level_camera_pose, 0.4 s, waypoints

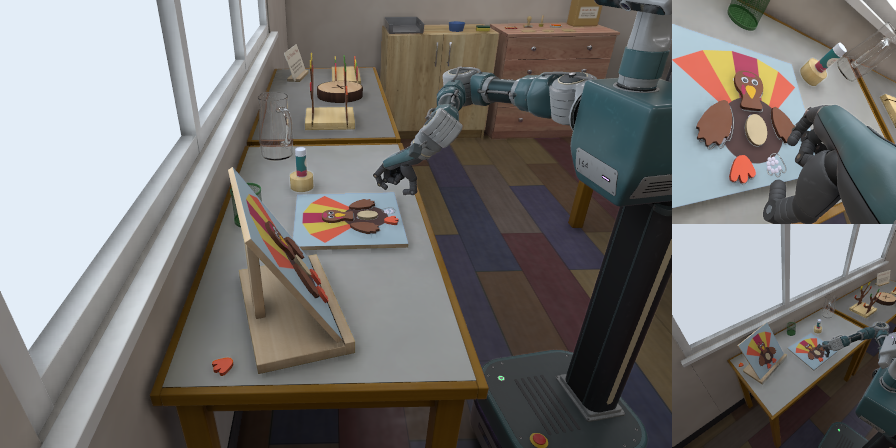R 148 595 1150, 0 100 0, -83 -1 55, 28, tips 16 17 106, 16 76 108, 6 44 74, -10 40 66, -22 39 59. Base. Camera 685, -1 51 86, 100 1 0
R537649537500600500417499555028t500500500i500500500m500500500r500500500l500500500 B500500500

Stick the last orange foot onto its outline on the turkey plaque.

R537649537500600501417499555027t500500501i500499500 B512538499
